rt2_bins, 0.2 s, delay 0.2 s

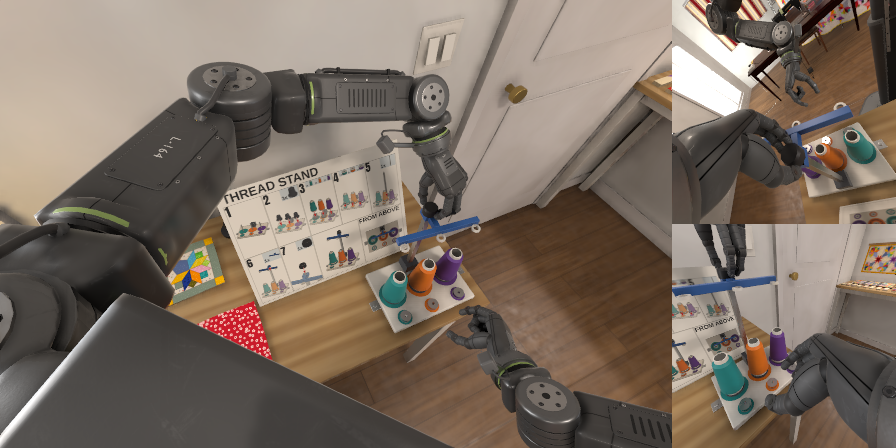R 365 -120 158, 18 63 -76, 96 -27 0, 24, tips 12 13 104, 12 64 105, 5 36 63, -8 34 55, -18 33 50. L 524 -6 268, 0 0 -100, 47 88 0, 26, tips 13 -19 105, 20 -58 105, 5 -56 105, -8 -33 53, -18 -33 47. Base. Head 23 56. Camera 121 25 744, 51 22 -83, 39 -92 0

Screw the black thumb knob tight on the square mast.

0 128 128 128 128 128 128 177 128 128 128 128 128 128 128 128 128 128 128 128 128 128 128 128 128 128 128 128 128 144 128 129 128 128 127 128 128 125 128 128 128 129 128 128 129 128 128 128 128 128
